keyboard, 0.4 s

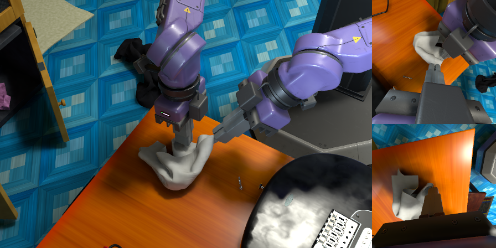R 8 738 516, 7 99 -10, 51 5 86, 0. L 77 693 492, -64 76 -10, -16 0 99, 2. Camera 1480, 1 80 59, 100 -2 0

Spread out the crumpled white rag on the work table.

R> d2 r15 w3 L> x2
